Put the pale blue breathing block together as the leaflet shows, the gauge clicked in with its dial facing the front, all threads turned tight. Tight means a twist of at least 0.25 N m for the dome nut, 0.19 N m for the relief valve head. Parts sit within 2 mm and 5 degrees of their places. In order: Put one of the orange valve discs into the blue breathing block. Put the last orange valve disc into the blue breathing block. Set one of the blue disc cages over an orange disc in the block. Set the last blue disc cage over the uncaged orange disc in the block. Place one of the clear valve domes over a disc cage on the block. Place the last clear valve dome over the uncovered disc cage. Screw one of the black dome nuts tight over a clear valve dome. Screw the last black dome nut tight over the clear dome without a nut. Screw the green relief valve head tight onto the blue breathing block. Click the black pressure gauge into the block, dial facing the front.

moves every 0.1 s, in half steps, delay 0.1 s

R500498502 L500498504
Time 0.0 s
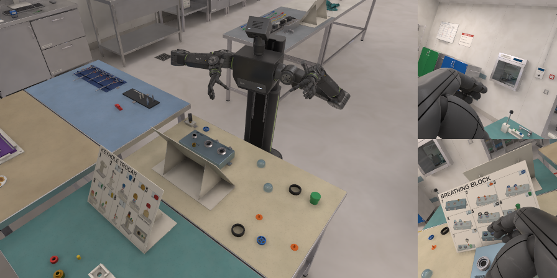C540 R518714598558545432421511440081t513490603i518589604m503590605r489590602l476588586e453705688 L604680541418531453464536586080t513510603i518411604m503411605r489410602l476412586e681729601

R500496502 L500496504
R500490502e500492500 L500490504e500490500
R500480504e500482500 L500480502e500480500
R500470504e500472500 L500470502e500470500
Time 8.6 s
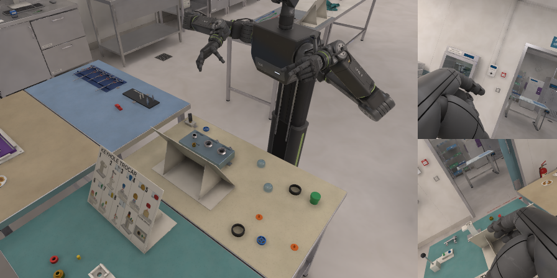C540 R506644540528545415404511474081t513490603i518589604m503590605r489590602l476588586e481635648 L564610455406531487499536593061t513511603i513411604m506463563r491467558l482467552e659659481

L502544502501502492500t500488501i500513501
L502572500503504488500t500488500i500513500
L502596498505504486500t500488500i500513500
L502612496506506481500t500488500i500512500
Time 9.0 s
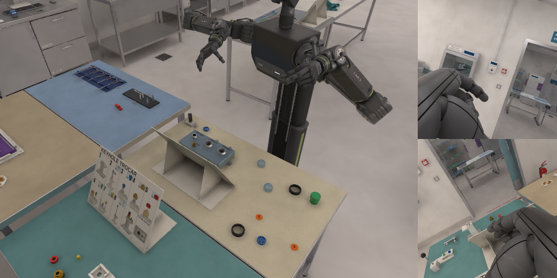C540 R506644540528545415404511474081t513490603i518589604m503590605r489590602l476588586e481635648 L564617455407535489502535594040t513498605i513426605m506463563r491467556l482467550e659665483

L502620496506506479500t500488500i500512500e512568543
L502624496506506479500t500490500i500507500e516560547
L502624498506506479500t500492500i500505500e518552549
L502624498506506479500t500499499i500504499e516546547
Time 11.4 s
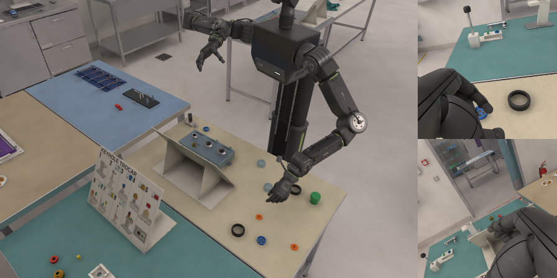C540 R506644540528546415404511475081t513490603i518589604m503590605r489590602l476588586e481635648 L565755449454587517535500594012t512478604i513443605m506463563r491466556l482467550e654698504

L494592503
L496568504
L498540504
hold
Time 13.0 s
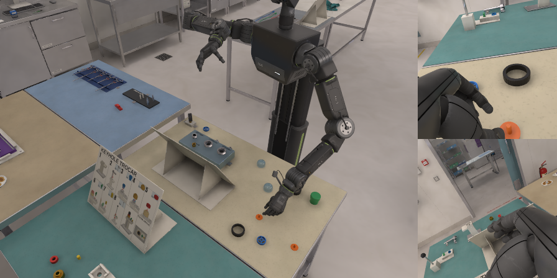C540 R506644540528545415404511474081t513490603i518589604m503590605r489590602l476588586e481635648 L563775449455588517535500594012t512478604i513443605m506463563r491466556l482467550e645705506

L484536505
L482538506
L485534507
L489526507
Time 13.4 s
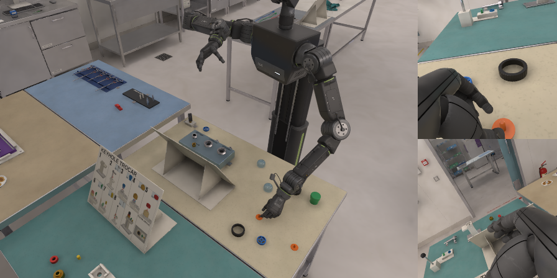C540 R506644540528545415404511474081t513490603i518589604m503590605r489590602l476588586e481635648 L561780450454587517535500594012t512478604i513443605m506463563r491466556l482467550e640707506

L493514507
hold
L500500502
hold
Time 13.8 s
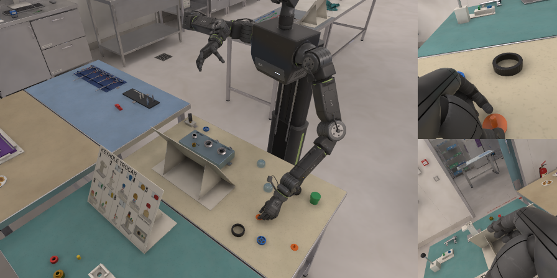C540 R506644540528545415404511474081t513490603i518589604m503590605r489590602l476588586e481635648 L559784451455587517535500594012t512478604i513443605m506463563r491466556l482467550e637708506

hold
L500500500t500496500i500505500
L500502498
Lt500496500i500506500
Lt500496500i501506500
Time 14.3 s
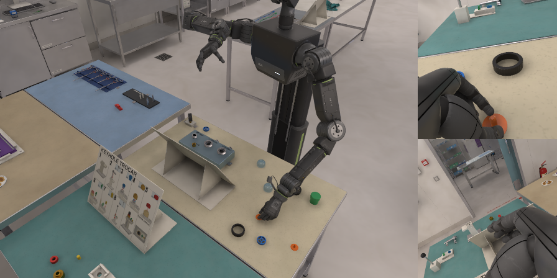C540 R506644540528545415404511474081t513490603i518589604m503590605r489590602l476588586e481635648 L559785450455588517535500594007t512475604i513448605m506463562r491466556l482467550e636708506

Li501506500
Lt500497500i501506500
Lt500496500i501506499
Lt500499500i500503499
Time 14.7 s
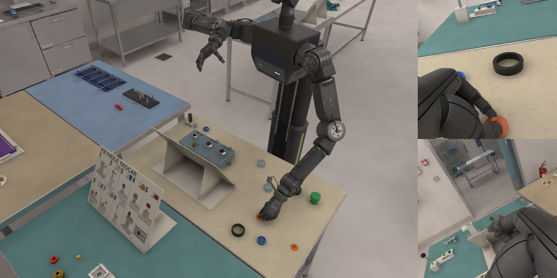C540 R506644540528545415404511474081t513490603i518589604m503590605r489590602l476588586e481635648 L559785450455588517535500594001t513472604i514453606m506463562r491466556l482467550e636708506

Lt500497499i500503498m500500498r500500499l500500499
Li500503499r500500498l500500498
Lm500500498
Lm500500498r500500498
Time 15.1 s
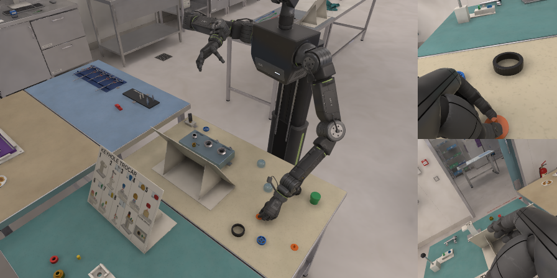C540 R506644540528545415404511474081t513490603i518589604m503590605r489590602l476588586e481635648 L559785450455588517535500594000t512471604i514454606m506463561r492466554l482467549e636708506

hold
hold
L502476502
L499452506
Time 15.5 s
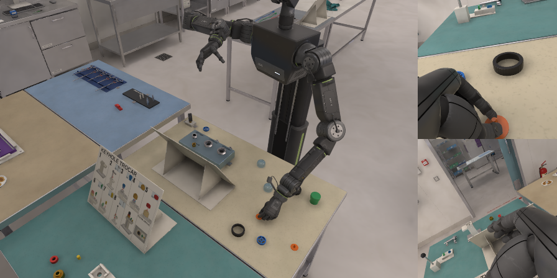C540 R506644540528545415404511474081t513490603i518589604m503590605r489590602l476588586e481635648 L559785450455588517535500594000t512472604i514454606m506463559r492466553l482467548e636708506

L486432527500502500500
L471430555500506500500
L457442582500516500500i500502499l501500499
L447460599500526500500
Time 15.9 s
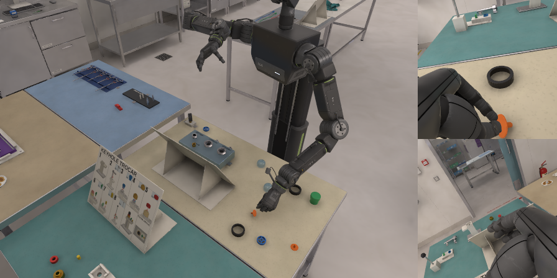C540 R506644540528545415404511474081t513490603i518589604m503590605r489590602l476588586e481635648 L556773456455588518537500593000t513469604i514457605m506463559r492466553l482467548e641709510

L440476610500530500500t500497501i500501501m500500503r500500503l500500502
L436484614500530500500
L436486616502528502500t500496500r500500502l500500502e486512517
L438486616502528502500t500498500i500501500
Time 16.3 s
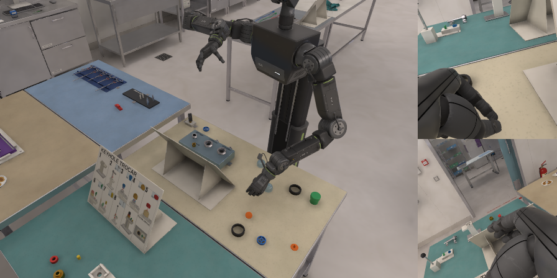C540 R506644540528545415404511474081t513490603i518589604m503590605r489590602l476588586e481635648 L545769475460588525552500585000t513468605i514457605m506463562r492466555l482467550e642711515

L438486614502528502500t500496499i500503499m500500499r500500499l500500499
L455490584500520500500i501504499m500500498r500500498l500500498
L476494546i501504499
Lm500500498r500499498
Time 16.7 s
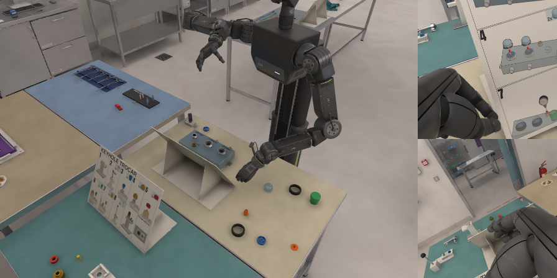C540 R506644540528545415404511474081t513490603i518589604m503590605r489590602l476588586e481635648 L536767494463588530564500577000t512466605i514457606m506463561r492466554l482467549e638714519

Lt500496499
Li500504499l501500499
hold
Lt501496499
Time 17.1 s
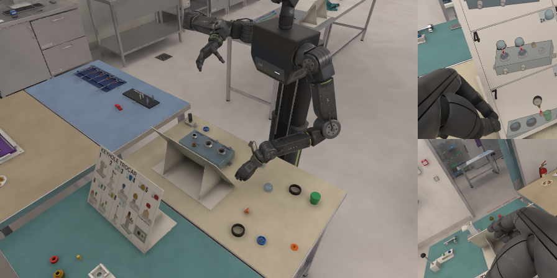C540 R506644540528545415404511474081t513490603i518589604m503590605r489590602l476588586e481635648 L535767494464588531565500576000t512467605i514457605m506463559r492465553l482467548e637714519

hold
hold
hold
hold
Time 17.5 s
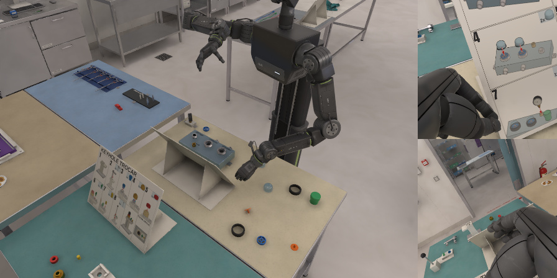C540 R506644540528545415404511474081t513490603i518589604m503590605r489590602l476588586e481635648 L535767494464588531565500576000t512467605i514457605m506463559r492465553l482467547e637714519

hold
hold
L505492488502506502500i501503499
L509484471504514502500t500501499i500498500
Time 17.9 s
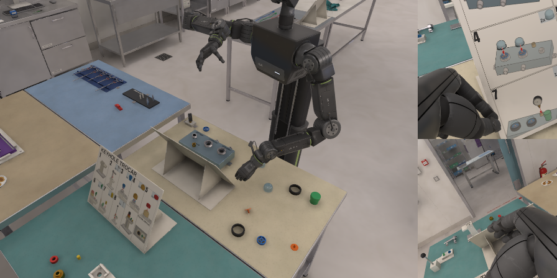C540 R506644540528545415404511474081t513490603i518589604m503590605r489590602l476588586e481635648 L535767494464588531565500576000t512467605i514457605m506463559r492465553l482467547e637714519

L517472448506524503500t500514501i499485502m500500502r500500501l500500501
L522464430509530505500t500524500i498475501m500500503r500500502
L528458413513536507500t500522500i499476500l500500501
L531454403513536507500i499485498l500500502e494414392
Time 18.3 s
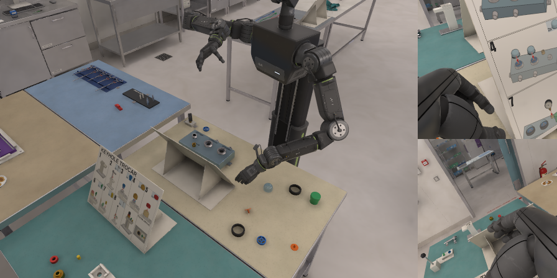C540 R506644540528545415404511474081t513490603i518589604m503590605r489590602l476588586e481635648 L538762485467586540576499565019t512483605i513439607m506463561r492466554l482467548e639706505

L533452399513536507500t500506499r500500501e482440429
L529448403513538509500i500498499r500501501
L526446407513540511500
L524448411513540511500
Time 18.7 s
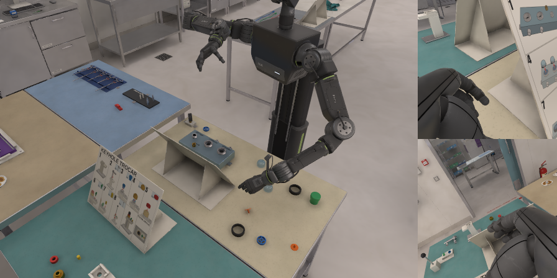C540 R506644540528545415404511474081t513490603i518589604m503590605r489590602l476588586e481635648 L543754468475581554589497546033t512492604i512429605m506463562r492466555l482467550e637694490

L521454422511536509500
L518462434511530507500
L512474455506522503500
L508484473504514502500
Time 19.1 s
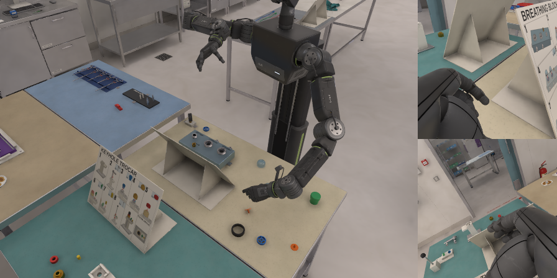C540 R506644540528546415404511475081t513490603i518589604m503590605r489590602l476588586e481635648 L547746454483575564596500526033t512492604i513429605m506463562r492466555l482467550e624692485

L505490489
hold
hold
hold
